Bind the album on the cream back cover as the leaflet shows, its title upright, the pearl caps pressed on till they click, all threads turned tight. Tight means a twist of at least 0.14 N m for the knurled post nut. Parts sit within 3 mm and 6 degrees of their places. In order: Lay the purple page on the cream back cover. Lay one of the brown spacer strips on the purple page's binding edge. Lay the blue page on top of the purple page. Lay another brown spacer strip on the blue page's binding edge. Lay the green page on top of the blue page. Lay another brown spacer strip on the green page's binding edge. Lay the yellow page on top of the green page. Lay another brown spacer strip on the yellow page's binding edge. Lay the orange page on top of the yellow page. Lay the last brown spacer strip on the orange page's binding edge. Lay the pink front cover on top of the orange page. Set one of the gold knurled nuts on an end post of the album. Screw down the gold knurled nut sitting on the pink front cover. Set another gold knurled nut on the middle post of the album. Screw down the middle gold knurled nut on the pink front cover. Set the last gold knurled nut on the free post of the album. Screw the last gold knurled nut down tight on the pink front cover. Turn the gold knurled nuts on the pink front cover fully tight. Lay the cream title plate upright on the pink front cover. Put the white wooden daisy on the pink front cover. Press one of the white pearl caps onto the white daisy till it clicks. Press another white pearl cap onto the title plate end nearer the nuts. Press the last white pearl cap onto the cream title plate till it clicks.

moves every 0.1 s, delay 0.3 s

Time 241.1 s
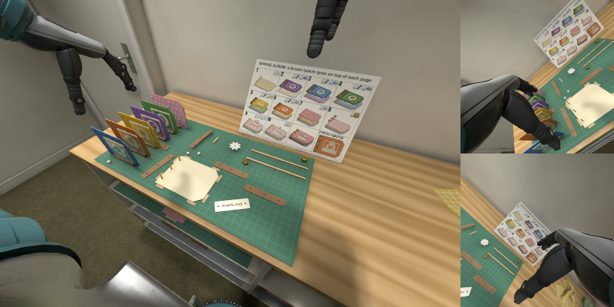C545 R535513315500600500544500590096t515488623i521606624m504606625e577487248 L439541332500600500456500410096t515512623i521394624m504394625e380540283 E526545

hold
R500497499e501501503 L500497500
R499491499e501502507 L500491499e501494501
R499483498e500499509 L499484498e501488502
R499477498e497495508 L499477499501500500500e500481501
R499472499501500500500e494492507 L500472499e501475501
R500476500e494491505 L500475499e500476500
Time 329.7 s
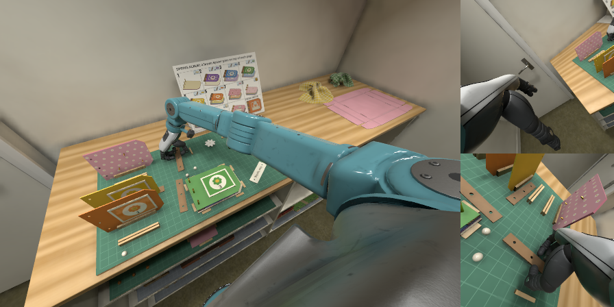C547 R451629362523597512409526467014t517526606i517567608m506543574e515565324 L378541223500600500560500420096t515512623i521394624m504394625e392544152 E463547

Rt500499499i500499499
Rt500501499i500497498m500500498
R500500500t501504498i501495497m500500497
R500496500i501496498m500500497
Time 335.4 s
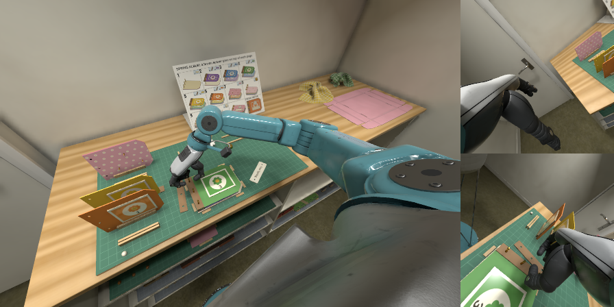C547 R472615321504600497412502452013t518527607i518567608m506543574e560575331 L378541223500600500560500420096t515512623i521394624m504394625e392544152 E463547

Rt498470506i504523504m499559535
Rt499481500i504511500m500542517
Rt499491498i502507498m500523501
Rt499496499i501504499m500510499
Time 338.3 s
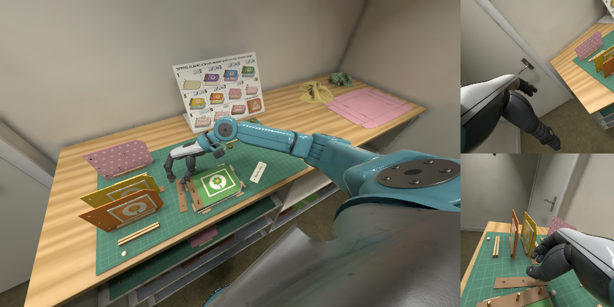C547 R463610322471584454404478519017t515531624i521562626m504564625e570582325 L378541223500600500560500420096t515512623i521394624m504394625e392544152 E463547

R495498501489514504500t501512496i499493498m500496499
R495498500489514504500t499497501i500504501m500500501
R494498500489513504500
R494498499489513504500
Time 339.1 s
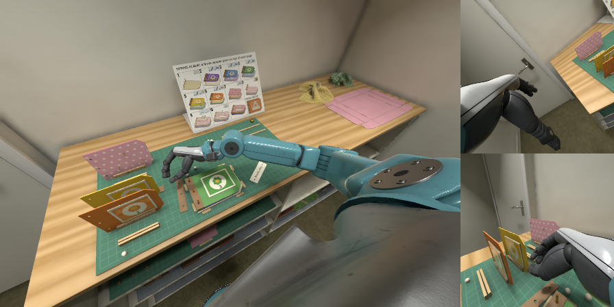C547 R457607322443563447423482562012t515534624i521561625m504561625e574588318 L378541223500600500560500420096t515512623i521394624m504394625e392544152 E463547

R493497499489513503500
R492496499490513503500
R493497500491512503500
R496498500494507502500
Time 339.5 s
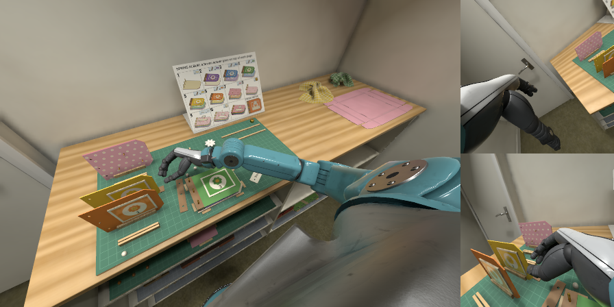C547 R454606321429551451439490578014t515533624i521561626m504561625e573597310 L378541223500600500560500420096t515512623i521394624m504394625e392544152 E463547

R498500500498503501500
hold
hold
hold
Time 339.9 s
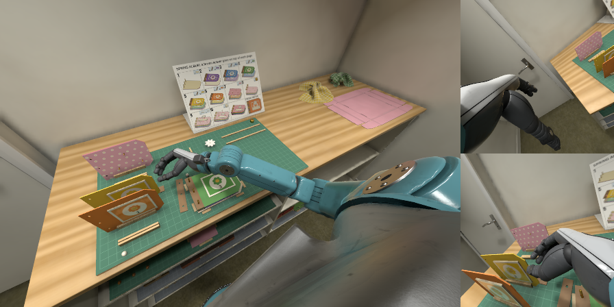C547 R451604322420542457452499588014t515533624i521561626m504561625e569604302 L378541223500600500560500420096t515512623i521394624m504394625e392544152 E463547

R495503496
R490506493501500500500
R488506493
R489505494
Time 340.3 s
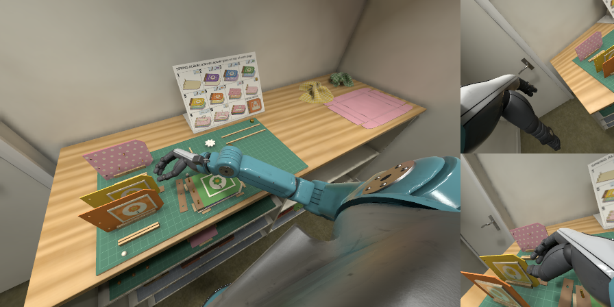C547 R451604322420542457453498588014t515533624i521561626m504561625e569605301 L378541223500600500560500420096t515512623i521394624m504394625e392544152 E463547

R490505495
R492504496
R495502497
hold
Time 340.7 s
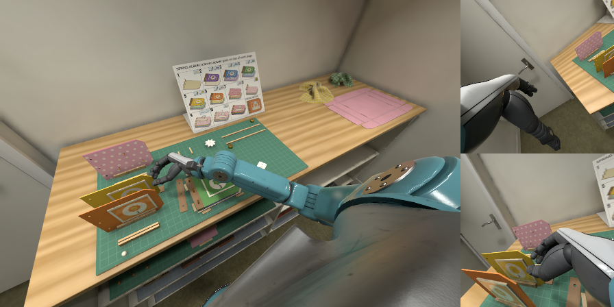C547 R446606319420542458452498588014t515533624i521561626m504561625e564607298 L378541223500600500560500420096t515512623i521394624m504394625e392544152 E463547

hold
hold
Rt500505500i500494500m500495500
hold
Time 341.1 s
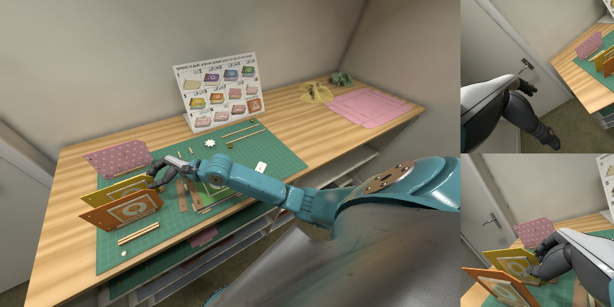C547 R444608318420542458452498588014t515533624i521561626m504561625e562608297 L378541223500600500560500420096t515512623i521394624m504394625e392544152 E463547

Rt500505500i500494500m500494500
Rt500505500i500494500m500494500
Rt500504500i500495500m500494500
Rt500505500i500497499m500499499
R501494500t501507497i499493497m500497498
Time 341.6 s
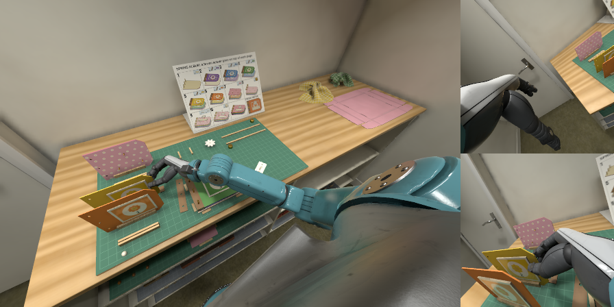C547 R444608318420542458453498588003t515538624i521555626m504556626e562608297 L378541223500600500560500420096t515512623i521394624m504394625e392544152 E463547

R502484501t502520491i498485493m501492495
R512476507499500500500t505531483i498477488m501488493
R528477515497500499500t505533482i499476488m501488494
R539481521496500498500e537477522
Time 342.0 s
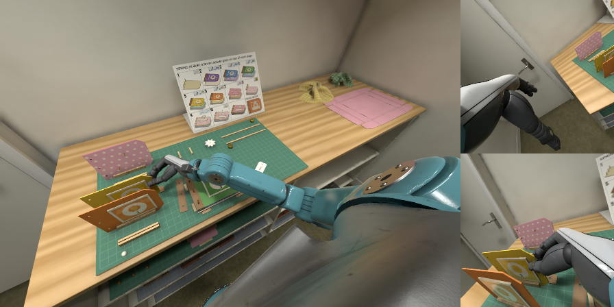C547 R444606318420543458453498588000t515540624i521553626m504554626e562608297 L378541223500600500560500420096t515512623i521394624m504394625e393544152 E463547

R544484524495500497500e544471522
R546485525495500497500e545468519
R546486525495500497500
R543488524494500496500
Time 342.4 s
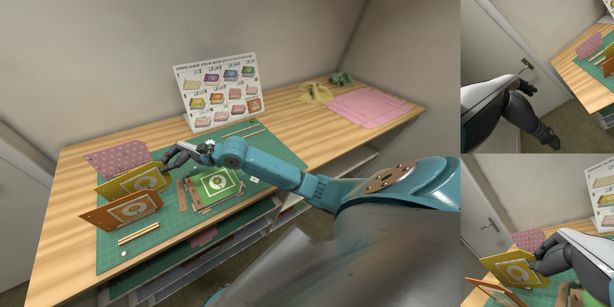C547 R454598323420542457453501588000t515542624i521552626m506553625e571602304 L378541223500600500560500420096t515512623i521394624m504394625e392544152 E463547

R538491521491500495500
R531495516487500493500
R524499510485501491500
R518502507484501490500
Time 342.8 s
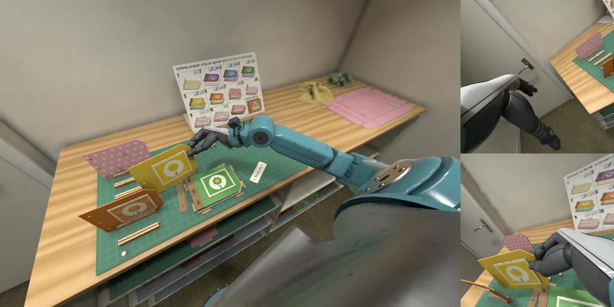C547 R474592334422543454454511588000t515542624i521552626m506553625e589588310 L378541223500600500560500420096t515512623i521394624m504394625e392544152 E463547

R514504505484501490500
R512505504484501490500
R510506502484501490500
R509506502485501490500
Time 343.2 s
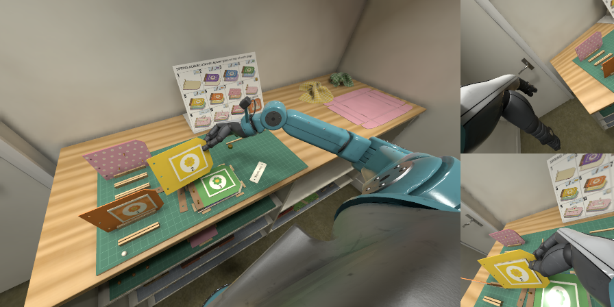C547 R486591339428541445458538583000t515542624i521552626m506553625e596578314 L378541223500600500560500420096t515512623i521394624m504394625e392544152 E463547

R509506502485501490500
R509507502484501490500
R509508502484501490500
R509509502484501490500t505531483m499487493
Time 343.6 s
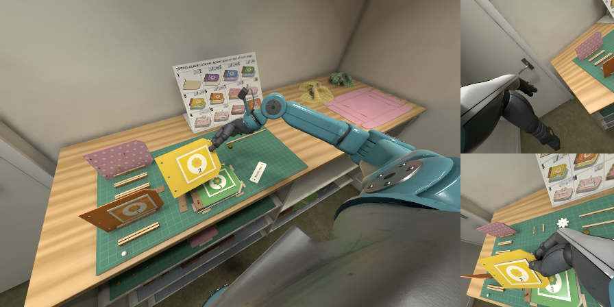C547 R490593339432538438465558573000t515542624i521552626m506553625e595575317 L378541223500600500560500420096t515512623i521394624m504394625e392544152 E463547

R509510502485501491500
R509511501485501491500
R510512501484501490500
R509512501484501490500
